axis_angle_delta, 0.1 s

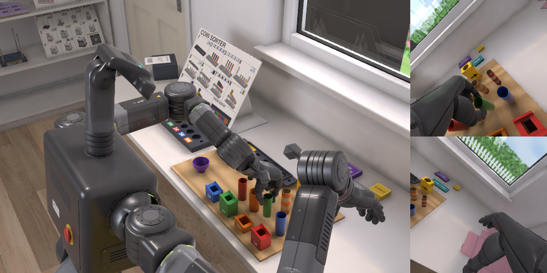R 419 -396 273, 0 0 -100, 100 0 0, 96, tips 15 -12 123, 21 106 124, 4 106 125, -13 107 122, -28 104 102. L 472 -82 92, 0 0 -100, -100 0 0, 11, tips 15 -27 124, 16 -63 125, 6 -44 72, -10 -40 63, -21 -39 57. Base. Camera -201 -881 985, 43 72 -55, 85 -53 -3

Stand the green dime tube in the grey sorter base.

right position: 0.0 0.0 0.0; rotation: -0.90 -0.36 0.23 0.1
left position: 0.2 1.4 4.5; rotation: -0.02 1.00 0.01 0.1; gripper: 0.0; thumb: 0.0 -1.0 -0.2; index: 0.1 0.8 -0.2; middle: 0.0 0.0 -0.3; ring: 0.0 0.0 -0.2; little: 0.1 0.0 -0.2
base: 0.0 0.0 0.0
